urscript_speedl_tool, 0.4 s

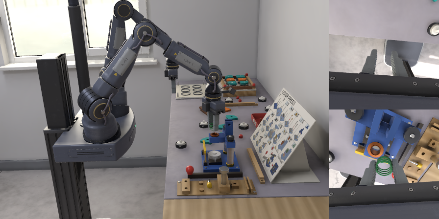R 175 584 1365, 0 100 0, 41 0 -91, 31. L 21 545 1789, 0 100 0, -3 0 -100, 28. Base. Camera 772, -2 34 94, 100 5 0

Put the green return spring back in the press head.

speedl(in_tool([0.034, -0.037, 0.040, 0.00, 0.02, 0.05]), a=5) # right
rq_move(189) # right
speedl(in_tool([0.000, -0.001, 0.000, 0.00, 0.00, 0.00]), a=5) # left
rq_move(190) # left
set_base([0.000, 0.000, 0.000])
